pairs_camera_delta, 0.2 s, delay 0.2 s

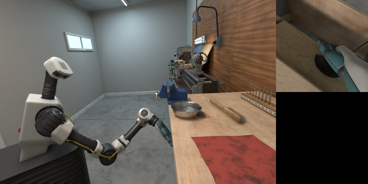R 222 214 715, 86 -16 -49, 21 98 5, 0, tips 64 96 80, 23 82 105, 5 85 111, -13 78 106, -31 69 91. Camera 1203, -10 -96 -26

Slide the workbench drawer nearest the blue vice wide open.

position x=+0 y=-5 z=-2 rotation rx=-0.1 ry=+0.1 rz=-0.2 thumb thumb_x=+0 thumb_y=+0 thumb_z=+0 index index_x=+1 index_y=-4 index_z=-1 middle middle_x=+0 middle_y=-2 middle_z=+1 ring ring_x=+0 ring_y=+0 ring_z=+0 little little_x=-1 little_y=+0 little_z=+0
